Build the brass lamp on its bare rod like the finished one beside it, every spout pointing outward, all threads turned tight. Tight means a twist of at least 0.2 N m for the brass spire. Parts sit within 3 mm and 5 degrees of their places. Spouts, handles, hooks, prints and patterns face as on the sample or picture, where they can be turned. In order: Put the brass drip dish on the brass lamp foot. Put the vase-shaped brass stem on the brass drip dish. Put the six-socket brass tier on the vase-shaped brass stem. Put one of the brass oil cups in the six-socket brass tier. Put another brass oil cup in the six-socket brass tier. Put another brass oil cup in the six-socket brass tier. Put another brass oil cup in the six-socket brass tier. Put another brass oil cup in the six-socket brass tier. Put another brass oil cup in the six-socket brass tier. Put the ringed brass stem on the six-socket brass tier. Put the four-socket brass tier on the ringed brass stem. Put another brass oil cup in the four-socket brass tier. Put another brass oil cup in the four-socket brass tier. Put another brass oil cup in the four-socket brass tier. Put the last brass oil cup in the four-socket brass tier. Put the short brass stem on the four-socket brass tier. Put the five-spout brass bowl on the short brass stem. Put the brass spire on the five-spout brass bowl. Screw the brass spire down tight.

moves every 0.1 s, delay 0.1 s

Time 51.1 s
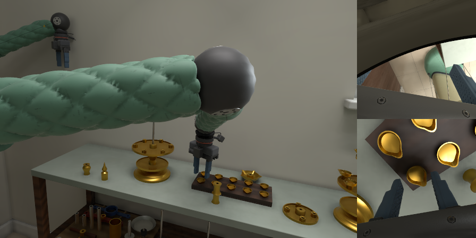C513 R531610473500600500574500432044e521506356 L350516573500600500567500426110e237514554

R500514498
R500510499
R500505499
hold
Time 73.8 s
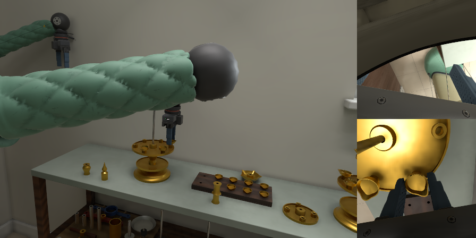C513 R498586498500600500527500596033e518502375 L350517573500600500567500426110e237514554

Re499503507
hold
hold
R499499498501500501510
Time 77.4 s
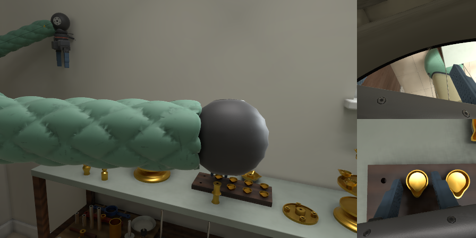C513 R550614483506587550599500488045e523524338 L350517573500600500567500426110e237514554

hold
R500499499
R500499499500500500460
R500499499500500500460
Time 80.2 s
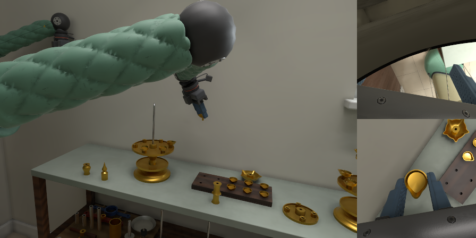C513 R526553511546587519538500407032e510479378 L350517573500600500567500426110e237514554

R442495505500533500500e476486555
R442508499500533500500e477494552
R444515496500533501500e479500549
R446521493500533501500e481505546
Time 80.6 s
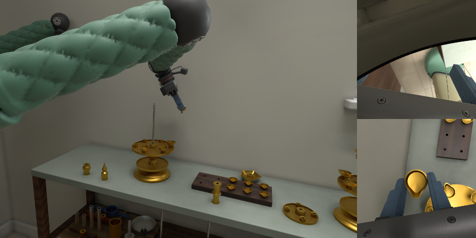C513 R502553514550586496491500400032e501474397 L350517573500600500567500426110e237514554

R446525490500532501500
R446529489500530500500
R447532489500526500500
R458534491500518501500
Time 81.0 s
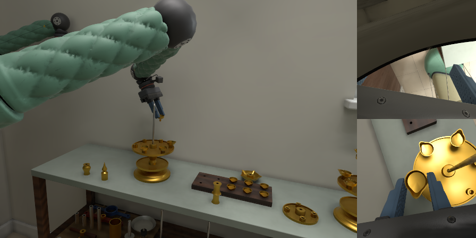C513 R479564511543586474448501415032e495477412 L350517573500600500567500426110e237514554

R469535493500511501500
R484529495500506501500
R495519498
R499509499
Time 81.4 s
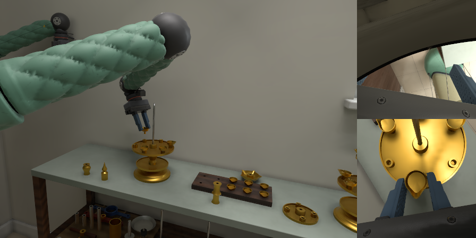C513 R468578509538587468435500424032e495484418 L350517573500600500567500426110e238513554

R500501499
hold
hold
hold
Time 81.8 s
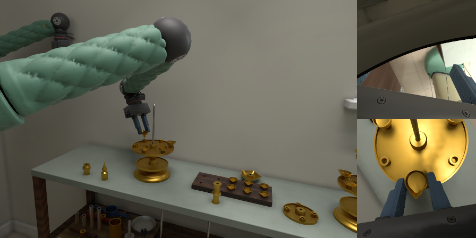C513 R468580509538587468435500424032e495484419 L350516573500600500567500426110e237514554

R500501498
R500503498
R501504498
R501504499
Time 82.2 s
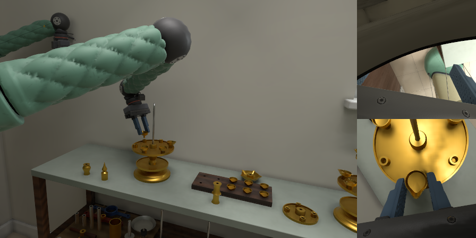C513 R468581509538587468436500424032e495485419 L350517573500600500567500426110e237513554

R500505499
R499505499
R499505498
R500504498
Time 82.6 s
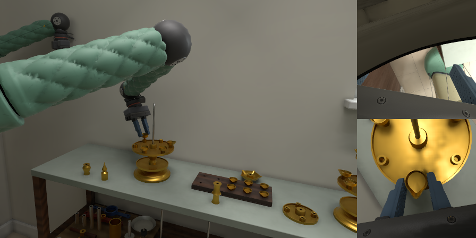C513 R468583509538587468436500424032e495487419 L350517573500600500567500426110e237513554

R500504498
R500502499
hold
hold
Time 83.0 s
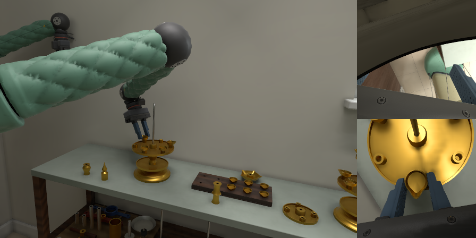C513 R468585509538587468436500424032e495488420 L350517573500600500567500426110e237513554

R500499498500500499510
hold
hold
hold
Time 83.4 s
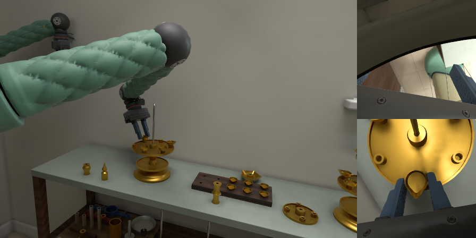C513 R468585509539586468436500424042e495487420 L350517573500600500567500426110e237513554

R500497499
R500487499e496496503
R501474499500499501500e497491499
R515465501501497501503e500488492
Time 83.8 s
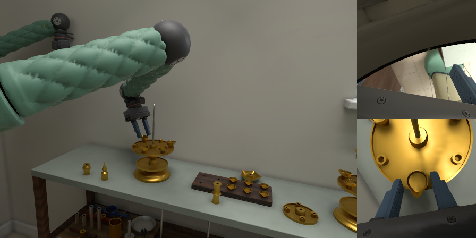C513 R468580509538587468436500423042e494484419 L350517573500600500567500426110e237513554

R533461504501493501500
R550465507501486502500
R559475508501480503500
R564482508502475503500
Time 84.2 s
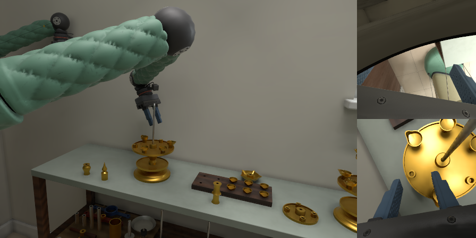C513 R487567512541588477451499413045e499480408 L350516573500600500567500426110e238513554

R565485506502472503500e518507473
R564490500502471503500e519509469
R562495493501471503500
R561502485501471503500
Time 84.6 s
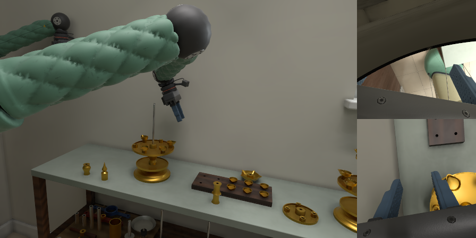C513 R514563513542591496491499400045e507482392 L350517573500600500567500426110e237514554

R559509478500471504500
R553517470500471504500
R547522465500471503500e519526454
R541525459499471503500e516526453
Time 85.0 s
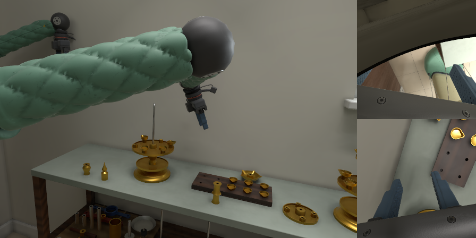C513 R537570501534593512533500406045e516492369 L350516573500600500567500426110e237514554

R535529456498471503500e514529453
R530533453498471503500e512532454
R526534452498471503500e509531456
R523536452498474503500e506530461
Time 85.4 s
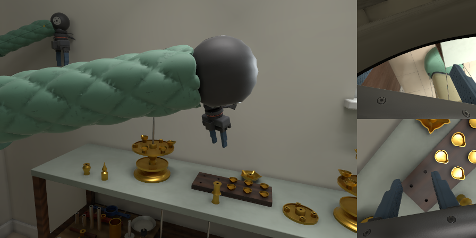C513 R550584481523595522570500428045e521504346 L350516573500600500567500426110e237514554

R522537454498478502500e504529467
R519539461498484501500e503527478
R515541470498489501500e502522487
R507533483
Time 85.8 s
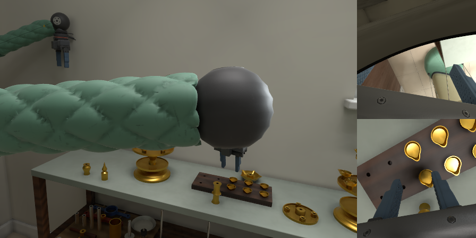C513 R558601465514596524585500448045e521514333 L350516573500600500567500426110e237514554

R502523493500498500500
R500511499
R499503499
R499499499
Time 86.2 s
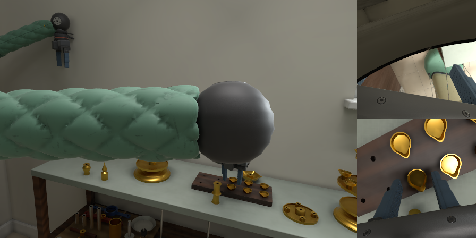C513 R559608463514596524586500450045e522517332 L350517573500600500567500426110e237514554

hold
hold
R500503498
R500509498
R500513498
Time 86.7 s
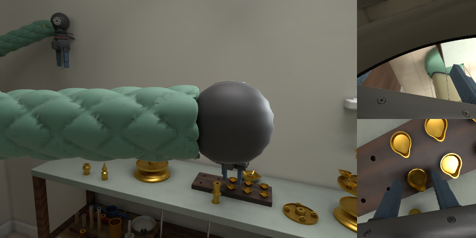C513 R559609463514596524586500450045e522518332 L350517573500600500567500426110e237514554

R499513499
R499510499
R500506499
R500501499
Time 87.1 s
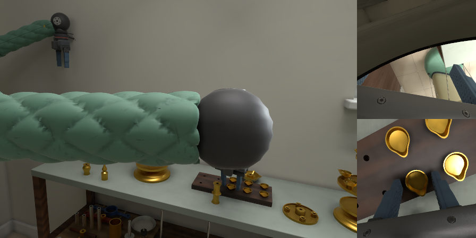C513 R559614463514596524586500450045e522520333 L350517573500600500567500426110e237514554

hold
R500499498500501500460
R500499498500501500460
R500499499500500500460
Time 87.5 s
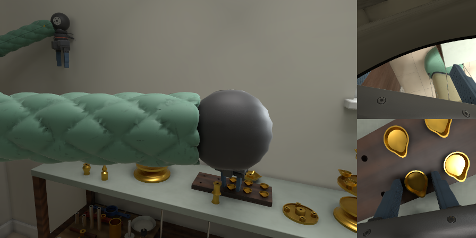C513 R559615463514596524586500449036e522520333 L350517573500600500567500426110e237514554

R500498499500499500464
hold
hold
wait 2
R500496499
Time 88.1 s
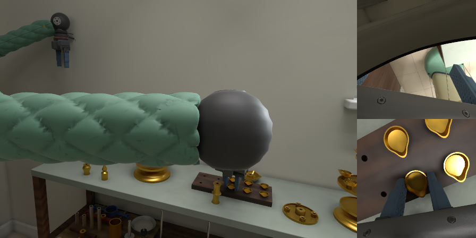C513 R559615463514596524586500450032e522520333 L350517573500600500567500426110e237514554

R499493499
R499487499
R498481499
R492470500500502500500e499488503
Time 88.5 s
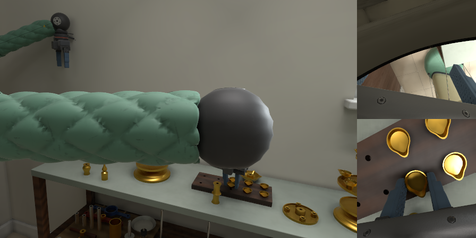C513 R559610463514596524586500449032e522518332 L350517573500600500567500426110e237514554

R482464501500504500500e498482501
R467463504500507500500
R453467506500511500500
R445469507500515500500
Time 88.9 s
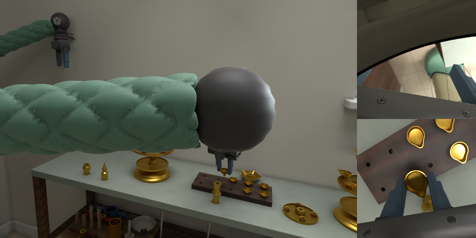C513 R546596466517596522580500441032e521510331 L350516573500600500567500426110e237514554

R444471507500517500500e498481516
R444473505500519501500e498480518
R444475501500519501500e498482518
R444475496500519501500e497481517
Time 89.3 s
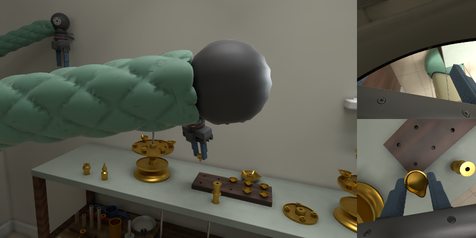C513 R522584468522596517562500421032e520501336 L350517573500600500567500426110e237514554

R443475491500519500500e496480516
R443477485499519500500e496482515
R444479484499519501500e496483516
R443482495500519501500e496482530
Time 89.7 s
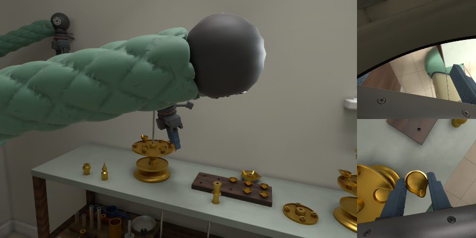C513 R498575464526596511537500407032e517493340 L350516573500600500567500426110e237514554

R443486508500519501500e494481547
R448491525500518501500e492482562
R453495537500518501500e489486572
R457498544500517500500e485490578
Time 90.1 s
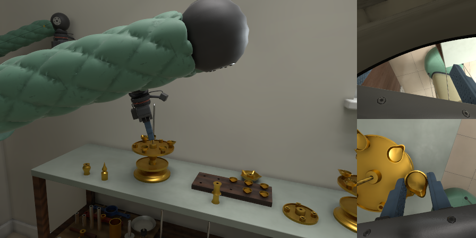C513 R476571474527596503511500401032e514484363 L350517573500600500567500426110e237514554

R461501545500515500500e483496574
R469510537501510500500e486506561
R477518527501506500500e489511549
R488520514e495513531
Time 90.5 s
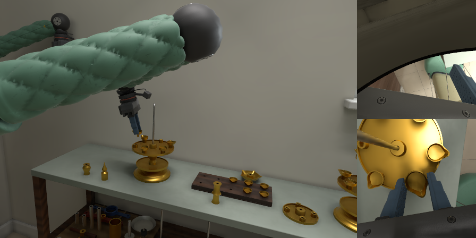C513 R462575491528596498494500400032e509484388 L350517574500600500567500426110e238513554

R496517503500501501500e499512516
R500509498
hold
hold
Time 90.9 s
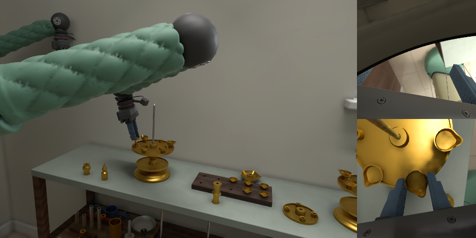C513 R461580492527596498493500400032e509486391 L350516573500600500567500426110e237513554

hold
hold
R500501499
R500503498
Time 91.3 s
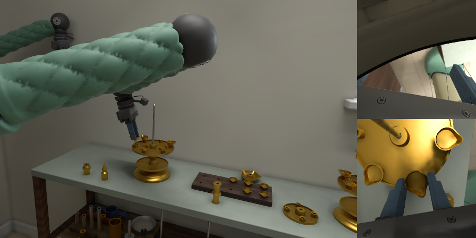C513 R461581492527596498493500400032e509486391 L350517573500600500567500426110e237514554

R500504498
R500504498
R500505498
R500505499
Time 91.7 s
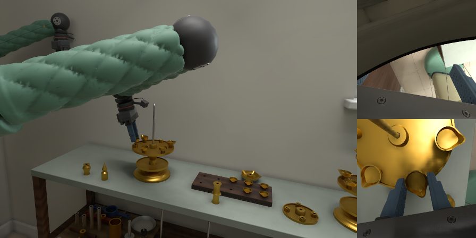C513 R461583492527596498494500400032e509488392 L350517573500600500567500426110e237514554

R500504499
R500504498
R500504498
hold
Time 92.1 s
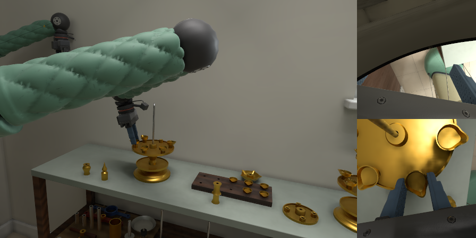C513 R461585492527596498493500400032e509489392 L350517573500600500567500426110e237514554

hold
hold
R500499499500500500510
hold
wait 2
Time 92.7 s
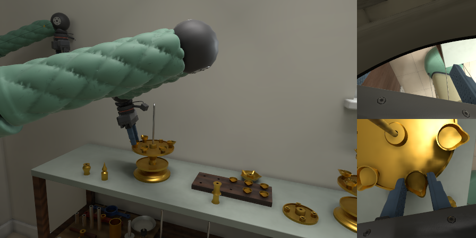C513 R461586492527596498493500400043e509489392 L350517573500600500567500426110e237514554

R500496498
R500485498
R500473495
R503466480501499500500
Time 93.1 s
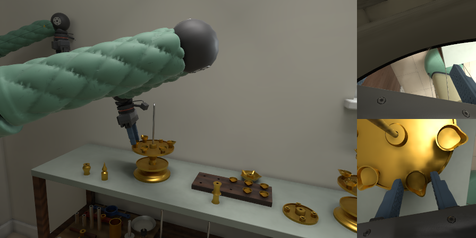C513 R461582492527596498493500400042e509487390 L350517573500600500567500426110e237514554

R506466462501497500503e506484462
R509475448500494500500e509489451
R513484442499492500500e511498445
R523491444499490500500e512505438
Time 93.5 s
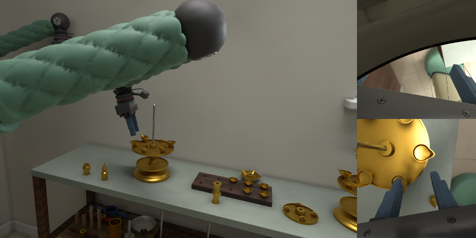C513 R464570475528596500500500400045e513482368 L350516573500600500567500426110e237514554

R534493450500489500500e511511433
R545495460500488500500e509517434
R554496469500488500500e506520439
R558498477499488500500e504520447
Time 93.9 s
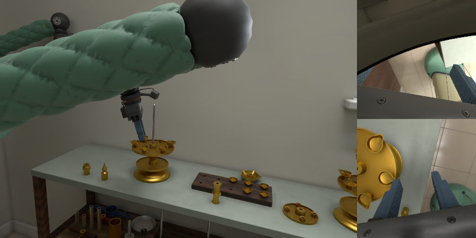C513 R479568456527596505517501401045e516487338 L350516573500600500567500426110e237514554

R561498483499487500500e501519457
R562499489500487499500e500517466
R562500493500488499500
R561503497500488499500
